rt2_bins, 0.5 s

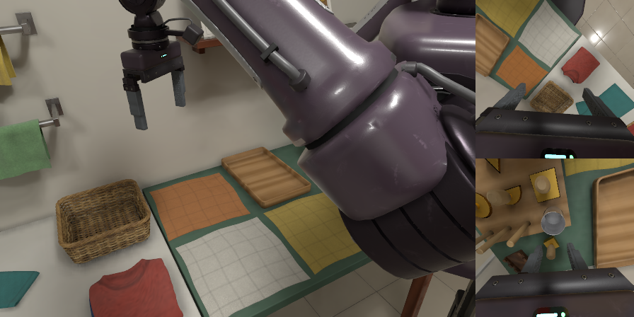R 314 -576 126, 10 -10 -99, 70 71 -1, 47. L 512 -18 406, 0 0 -100, 0 100 0, 110. Base. Camera 102 451 648, 40 -76 -51, -89 -45 -4

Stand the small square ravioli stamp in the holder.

0 146 93 108 129 129 139 146 128 128 128 128 128 128 0 128 128 128
